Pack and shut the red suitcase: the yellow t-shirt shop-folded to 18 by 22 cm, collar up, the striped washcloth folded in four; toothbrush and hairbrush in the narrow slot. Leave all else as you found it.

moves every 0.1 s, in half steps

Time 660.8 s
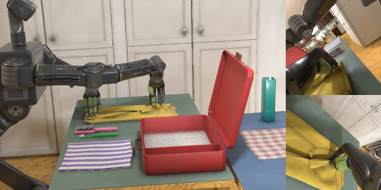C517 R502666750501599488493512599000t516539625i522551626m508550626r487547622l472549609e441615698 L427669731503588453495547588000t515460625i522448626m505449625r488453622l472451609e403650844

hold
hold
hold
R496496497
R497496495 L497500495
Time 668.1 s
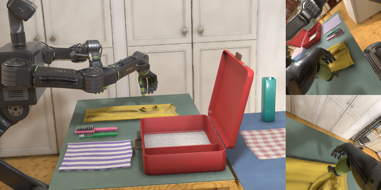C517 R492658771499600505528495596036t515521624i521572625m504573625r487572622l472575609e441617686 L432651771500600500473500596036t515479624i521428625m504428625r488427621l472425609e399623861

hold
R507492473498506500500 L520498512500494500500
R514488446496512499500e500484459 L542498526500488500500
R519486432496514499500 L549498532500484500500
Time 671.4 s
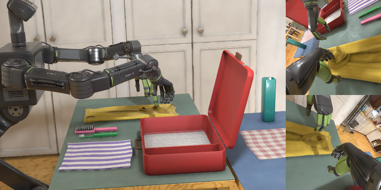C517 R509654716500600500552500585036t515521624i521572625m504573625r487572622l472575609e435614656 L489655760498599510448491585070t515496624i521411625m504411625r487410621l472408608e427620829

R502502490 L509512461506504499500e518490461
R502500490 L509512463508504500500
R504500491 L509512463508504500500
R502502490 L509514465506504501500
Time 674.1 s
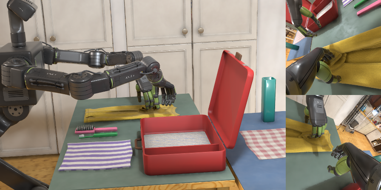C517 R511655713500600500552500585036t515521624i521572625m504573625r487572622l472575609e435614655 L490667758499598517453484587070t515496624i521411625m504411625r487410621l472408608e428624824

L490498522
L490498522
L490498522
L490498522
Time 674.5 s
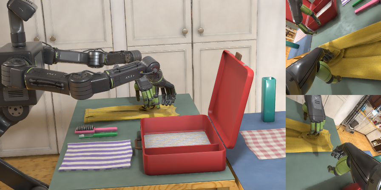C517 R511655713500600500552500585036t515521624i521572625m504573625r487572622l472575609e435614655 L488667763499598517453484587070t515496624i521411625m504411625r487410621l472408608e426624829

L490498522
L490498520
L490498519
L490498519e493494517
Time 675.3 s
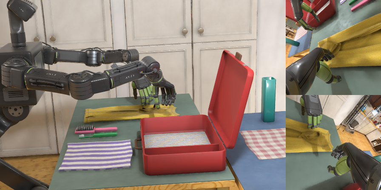C517 R511655713500600500552500585036t515521624i521572625m504573625r487572622l472575609e435615655 L484667771499598517453484587070t515496624i521411625m504411625r487410621l472408608e422624837

L490498520
L492496521
L497488518498498500500
L501482515496496499500
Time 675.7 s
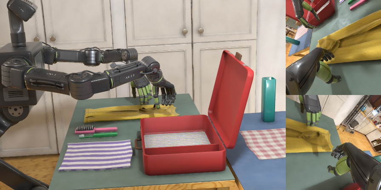C517 R511655714500600500552500585036t515521624i521572625m504573625r487572622l472575609e435615655 L483666776499599517452485586070t515496624i521411625m504411625r487410621l472408608e420624840

L502478513494496499500
L502478513494496499500
L502478513494496499500
L502478513494498499500
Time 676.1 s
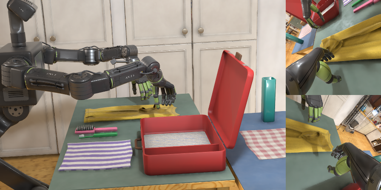C517 R511655714500600500552500585036t515521624i521572625m504573625r487572622l472575609e435615655 L484662778499599512449489585070t515496624i521411625m504411625r487410621l472408608e418623843

L502478513494498499500
L502480513494496499500
L500486508
hold
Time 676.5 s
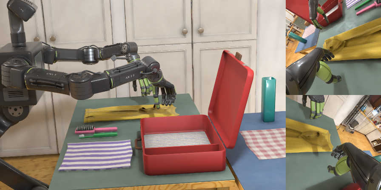C517 R511655714500600500552500585036t515521624i521572625m504573625r487572622l472575609e435615655 L485659781499600509448492585070t515496624i521411625m504411625r487410621l472408608e417622844

hold
hold
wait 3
L498500498
hold
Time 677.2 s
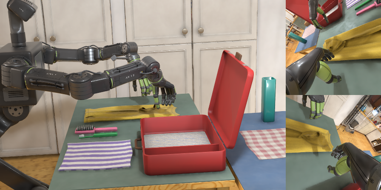C517 R511655714500600500552500585036t515521624i521572625m504573625r487572622l472575609e435615655 L485659780499600509448492585070t515496624i521411625m504411625r487410621l472408608e417622844

hold
hold
R502498509t500503500i500499500r500498500l500497500 L513496496498498500500t500486500i500513500m500512500r500512500l501516501
R507500518502500500500t501513498i500494499m500497500 L528496493494496499500
R510502522t500505499i500498500m500499500 L534498492494496499500t500487500i500512500m500512500r500512500l500514500
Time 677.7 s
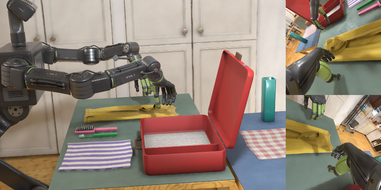C517 R512655715500600500552500585031t515525624i521571625m504572625r487571622l472573609e436615657 L488659779499600507446494584051t515486624i521421625m504420625r487419621l473421609e419623842

R508504522502500498500t501514497i500493499m500495499 L534500492494496499500t500490500i500507500m500511500r500511500
R508502520502500498500t499494502i500501501m500499501 L534496492492496498500t500498500i500505500m500505500r500505500l500504500
R506502520t499494502m500499501 L534496490492496498500t500498500i500505500m500505500r500505500
R506502520502500500500t499491502 L534498492494494499500t500501500i500501500m500501500
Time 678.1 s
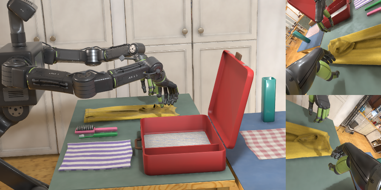C517 R514657720500600502552499585026t515528624i521568625m504570625r487571622l472572609e438615662 L496659777499600501444498583036t515480624i521428625m504428625r488428622l473427609e422623837

R508502522 L534498492494494499500t501492498i500504499m500503499
R508502522502500500500i500501500 L534496490494496499500t500497500i500501500m500501500
R508502522502500498500 L532498490494496499500t500492499i500504500m500502500
R506506520 L529500489496496499500t500503501i500498501m500499501
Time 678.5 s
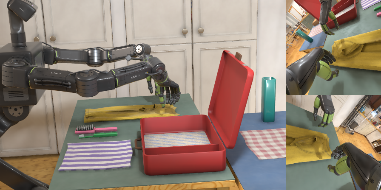C517 R516658725500600503552497585030t515524625i521570626m504570626r487571622l472572609e439616668 L504659775499600497441502581029t515475624i521431625m504431625r488429621l473428609e425623831

R505508517502500500500 L527504489t500501500i500499500
R505508517502500500500 L527506489498498498500t500503501i500499500m500499500
R504510519502500498500 L527506489496496497500
R504510519502500498500 L525506486
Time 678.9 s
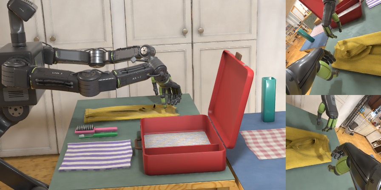C517 R518660728499600505552496585031t515524625i521570626m504570626r487571622l472572609e440617672 L509660773500600495439504580031t515476624i521430625m504430625r488429621l473428609e429623824

R504508519502500500500 L525506486498498500500
R504508519504500501500 L525506486498498500500
R505510517 L525506488498498500500
R504512513 L516510491
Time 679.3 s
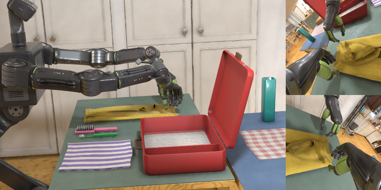C517 R520663733499600507552495585031t515524625i521570626m504570626r487571622l472572609e441618678 L516663770500600493438505578031t515476625i521430625m504430625r488429621l473428609e432621815

R500514508 L507514493
R499516506 L503518494
R499516504 L503516494
hold
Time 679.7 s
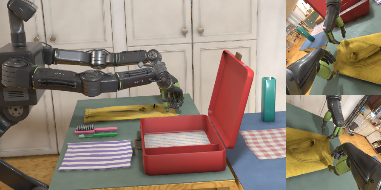C517 R520667735499600507552495585031t515524625i521570626m504570626r487571622l472572609e441619681 L518666769500600493438505578031t515476625i521430625m504430625r488429621l473428609e433622811

R498502502 L496500497
L496498499
hold
R496496499
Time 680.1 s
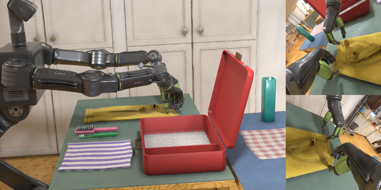C517 R520667735499600507552494585031t515524625i521570626m504570626r487571622l472572609e441619682 L518667769500600493438505578031t515476625i521430625m504430625r488429621l473428609e433622811

hold
hold
R496496497
L496496501
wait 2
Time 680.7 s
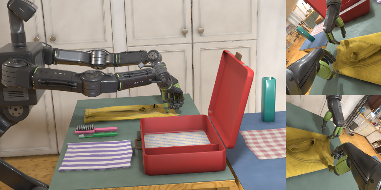C517 R520667735499600507552495585031t515524625i521570626m504570626r487571622l472572609e441619681 L518667769500600493438505578031t515476625i521430625m504430625r488429621l473428609e433622811

hold
R496502499 L496504499
R494510499 L496510499
R494514499 L496514499
R496512499498500500500 L498512502
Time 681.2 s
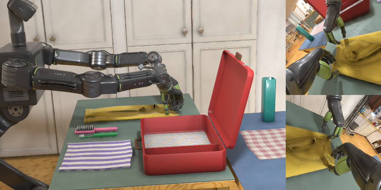C517 R520669735499600507552495585031t515524625i521570626m504570626r487571622l472572609e441620681 L518669769500600493438505578031t515476625i521430625m504430625r488429621l473428609e432623811

R496512501 L498512502502500498500
R496512501 L496512501
R496514499 L496512501502500500500
R496512499498502500500 L498512502
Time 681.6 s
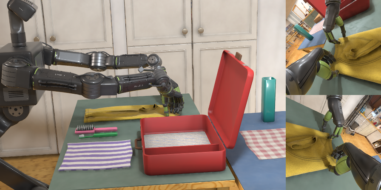C517 R520672735499600506552495585031t515524625i521570626m504570626r487571622l472572609e440622682 L518672769500600495438504578031t515476625i521430625m504430625r488429621l473428609e432624810

L496506499
hold
hold
Rt501500500
hold
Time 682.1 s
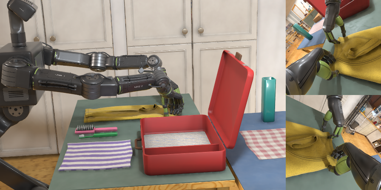C517 R520673735499600505553496585031t515524625i521570626m504570626r487571622l472572609e440622682 L518673769500600495438504578031t515476625i521430625m504430625r488429621l473428609e432624810

R498500500 L498500500
hold
R496500501t500499500 L496498499
hold
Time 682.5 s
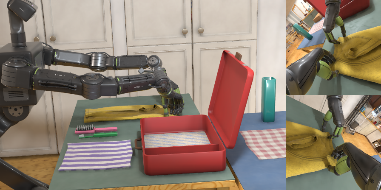C517 R520674735499600505553496585031t515524624i521570626m504570626r487571622l472572609e440622682 L518674769500600495438504578031t515476625i521430625m504430625r488429621l473428609e432624809

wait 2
R496500499 L496500501t500500499
hold
R496502499 L498500500
hold
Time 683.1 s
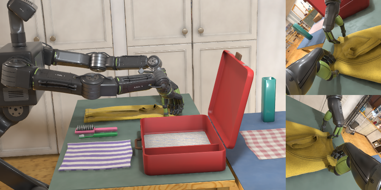C517 R520674735499600505553496585031t515524624i521570626m504570626r487571622l472572609e440622682 L518674769500600495438504578031t515476624i521430625m504430625r488429621l473428609e432625809

Lr500504500l500503500
Lt500496500i500502500m500501500r500506500l500505500
Lt501491499i500505499m500502499
Rm500500499 L496500499t501489498i500506499m500503499l500503500
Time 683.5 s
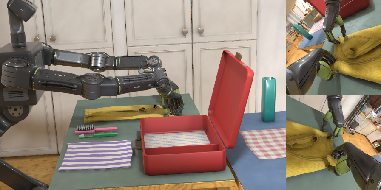C517 R520674735499600505553496585031t515524624i521570626m504570626r487571622l472572609e440622682 L518674769500600495438504578027t515473624i521432625m504431625r488434622l473432609e432625809

Lt500493499r500502500l500502500
Lt500499500i500501500m500502500r500502500l500503500
R496500499 Lt499503501r500503500
Lm500501501l500503500
Lt499503501r500502500
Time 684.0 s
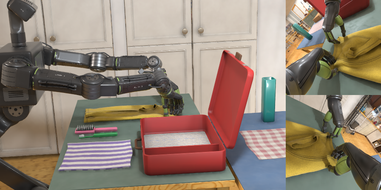C517 R520674735499600505553496585031t515524624i521570626m504570625r487571622l472572609e440622682 L518674769500600495438504578020t515469623i521436625m504433625r488438621l472437609e432625809

Rm500500501 Lt500503501
L496500501i500499501m500501500r500501500l500501500
hold
L498502502r500501500
Li500501500m500501500l500501500
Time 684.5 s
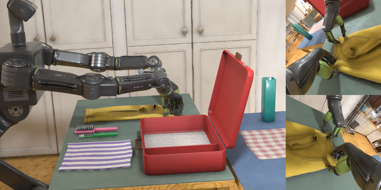C517 R520674735499600505553496585031t515524624i521570626m504570626r487571622l472572609e440622682 L518674769500600495438504578021t516470624i521435625m504434625r488439621l472438609e432625809

L496502499r500501500
hold
Rm500500499
Rt500504500i500494500m500494500r500495500l500495500 Lt500498500i500502500m500502500
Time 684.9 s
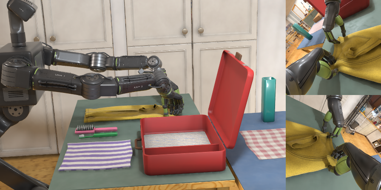C517 R520674735499600505553496585031t515524624i521570626m504570625r487570622l472572609e440622682 L518674769500600495438504578020t516470624i521436625m504435625r488440621l472438609e432625809

Rm500495500 Lt501487497i500507498m500504499
R498500502t500505500i500494500m500495500r500495500l500495500 L496502499t502474490i499514495m500508497r500501500
Rt500504500i500494500m500494500r500495500l500494500 L496502497t504467485i499519493m500511496r500502500l500502500
R498500502t500504500i500494500r500495500l500494500
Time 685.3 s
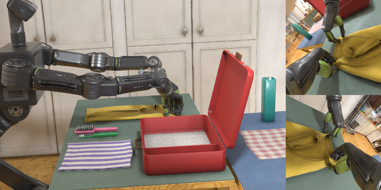C517 R520674735499600505553496585019t515529624i521562626m504563626r487564622l472565609e440622683 L518675769500600495438504578001t516457620i521441624m504441623r488441621l472439609e432625809

R495500503t500504500i500494500m500494500r500495500l500494500 L498500498r500502500l500502500
Rt500504500i500493499m500494499r500495500l501494500 L498500498t503477488i499517493m501507498r500502500l500502500
Rt500504500i500493500m500494500r500495500l501494500 L497500495t503476488i499518493r500503500l500503500
R498502502t500505500i500494500m500494500r500495500l500494500 Lt503476487m500508497
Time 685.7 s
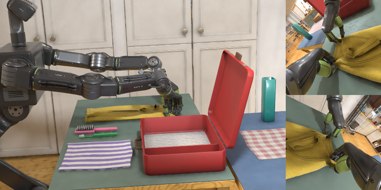C517 R520674736499600505553496585008t515533625i521555626m504557626r487557622l473557610e440622683 L518675768500600494438504578000t516457621i521441624m505442624r488444622l472442609e432625809

Rt500505500i500494500m500495500r500494500l500494500 L496500497t503475487i499519493m500508497r500502500l500502500
R498502502t500506500i500493499m500494500r500494500l500494500 L496500497r500502500l500502500
Rt500507499i500493498m500494499r500494500l500494500 L497500495i500520492m501508497
R496502501t500504499m500494499r500494500 Lt504474486m501509497r500502500l500502500
